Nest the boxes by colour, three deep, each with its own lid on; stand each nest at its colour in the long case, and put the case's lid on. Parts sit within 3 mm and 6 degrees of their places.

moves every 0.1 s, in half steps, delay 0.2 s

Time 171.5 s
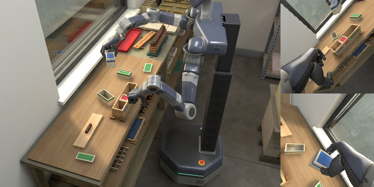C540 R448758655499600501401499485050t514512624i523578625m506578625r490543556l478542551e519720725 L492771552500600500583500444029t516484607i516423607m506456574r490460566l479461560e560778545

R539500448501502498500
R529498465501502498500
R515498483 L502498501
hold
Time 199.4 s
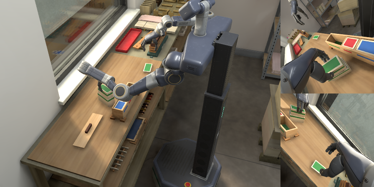C540 R513771697500600500400500506062t515508624i523586625m506585625r490540566l479539560e613726724 L438796620501600499426500433041t516482624i524426625m507427625r490457556l478458551e474755558

L501524494504500497500
L501532494t500478495
L502534496
L504528497
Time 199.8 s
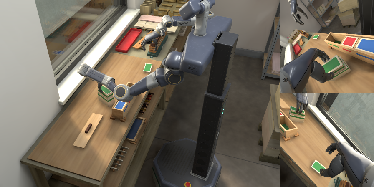C540 R513771697500600500400500506062t515508624i523586625m506585625r490540566l479539560e613727724 L438800619502600501426502433041t516482624i524426625m507427625r490457556l478458551e474756558

L503516499
hold
hold
hold
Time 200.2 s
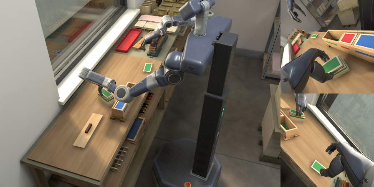C540 R513771697500600500400500506062t515508624i523586625m506585625r490540566l479539560e613726724 L438805619502600501426502433041t515482624i524426625m507427625r490457556l478458551e475758558

Lt501489498i499505499m500506498
L501496498t501500500i500501500m500501500
Lt500501500i500498500m500498500
Lt500502500i500497500m500497500
L504498497t500503500i500496500m500496500
Lt500504500i500495500m500495500r500501502l500501501
Lt500502500r500503503l500500503
